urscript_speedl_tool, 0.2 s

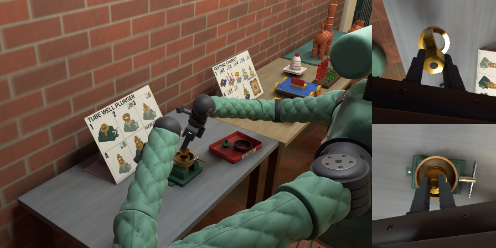R 15 860 1393, -33 94 11, 31 0 95, 15. L -99 767 1031, -27 95 15, -53 -28 80, 29. Camera 1008, 1 48 88, 100 -2 0

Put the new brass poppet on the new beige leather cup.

speedl(in_tool([-0.006, -0.001, 0.024, 0.00, 0.00, 0.00]), a=5) # right
rq_move(253) # right
speedl(in_tool([0.000, 0.000, 0.000, 0.00, 0.00, 0.00]), a=5) # left
rq_move(255) # left
